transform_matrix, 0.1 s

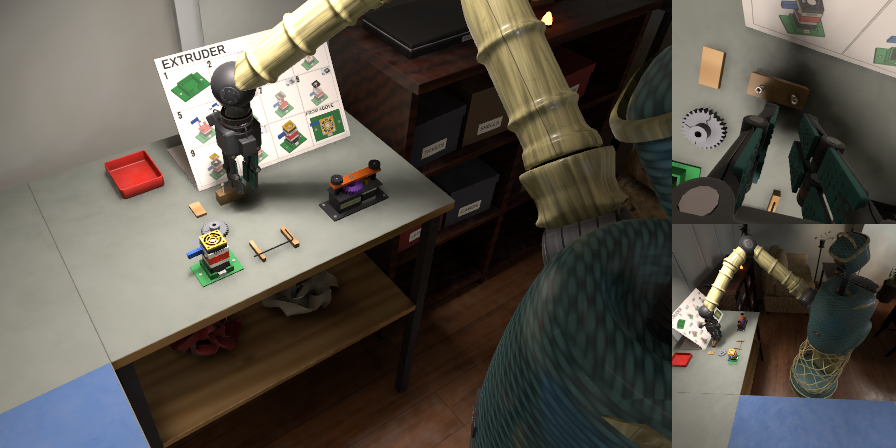R 730 -487 70, 1 0 -100, -65 -76 -1, 24. Base. Camera 293 447 895, 17 -71 -68, -97 -26 2
matrix: 0.757 -0.654 0.006 0.730 -0.654 -0.757 0.005 -0.487 0.001 -0.007 -1.000 0.070; gripper: 0.024
base: 0.000 0.000 0.000

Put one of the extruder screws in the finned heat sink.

matrix: 0.757 -0.654 0.009 0.738 -0.654 -0.757 0.003 -0.495 0.005 -0.008 -1.000 0.063
